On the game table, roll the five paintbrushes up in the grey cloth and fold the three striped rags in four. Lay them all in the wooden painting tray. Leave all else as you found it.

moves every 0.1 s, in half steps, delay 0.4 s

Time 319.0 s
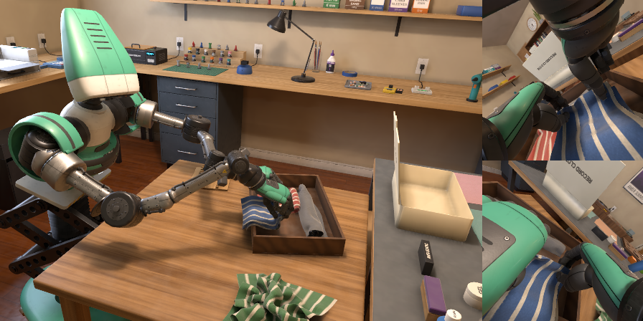C525 R536650478511599506599489500000t516542622i523557624m506557624r490543556l478542551e430635458 L536648501554584498416554500000t516460623i524445625m505445625r489457556l478458551e465623585

R515512498501500496500 L516514501
R508506500
hold
hold
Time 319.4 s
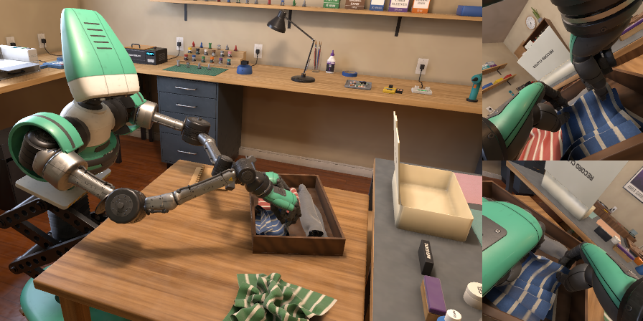C525 R542654478513599510599487500000t516542622i523557624m506557624r490543556l478542551e432634461 L542653502554584494416554500000t516460623i524445625m505445625r489457556l478458551e465626585

hold
hold
hold
R504504499502500499500 L506506502498502501500
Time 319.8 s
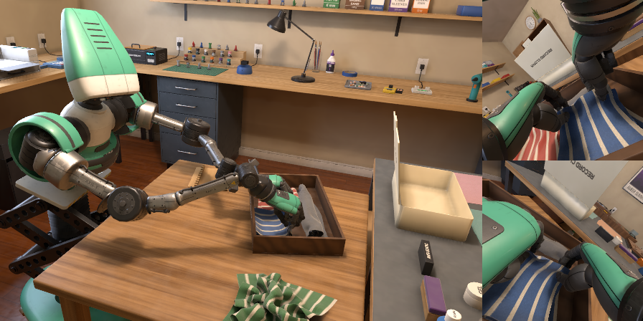C525 R544656478514598510599486500000t516542622i523557624m506557624r490543556l478542551e432634462 L545655502554583492416555500000t516460623i524445625m505445625r489457556l478458551e464627585

R511508499505498497500 L512510501496504501500
R515510500505498497500 L514514502496504501500
R515510500505498497500 L515512500496504499500
R513510500506498495500 L515512500494504498500e499500502
R513510500506498495500 L515512500494504498500
R511510499506498495500 L512512501496504501500
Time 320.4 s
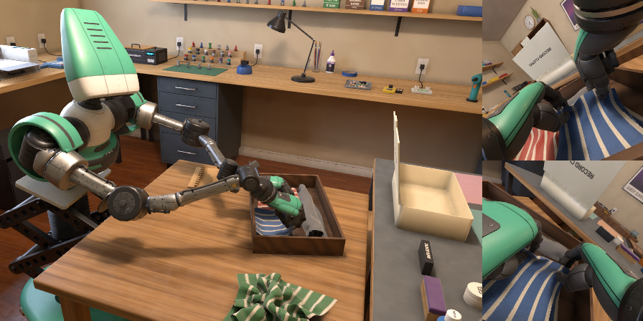C525 R546657478515598513599485501000t516542622i523557624m506557624r490543556l478542551e433633462 L546657502554584490416554500000t516460623i524445625m505445625r489457556l478458551e464627585

R511510499 L510512501
L506506502498502499500
R502498501501500498500
hold
